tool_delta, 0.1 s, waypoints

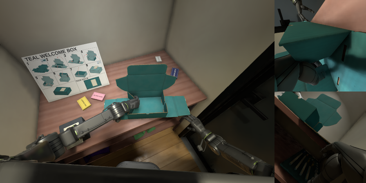R 323 743 280, -29 80 53, -37 -60 70, 70, tips 12 -2 105, 18 80 106, 3 81 105, -10 81 102, -23 81 89. L -27 655 392, -9 60 79, -99 -11 -3, 2, tips 14 -36 102, 17 -54 106, 4 -47 105, -10 -44 102, -23 -46 92. Base. Head 3 54. Camera 1505, 0 81 58, 100 0 0

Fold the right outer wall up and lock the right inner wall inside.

R498507496500500500501t500500500i500500500m500501500r500500500l500501500 L504504507500499500498t499492496i500512496m500502499r500500500l500499500 B500500500
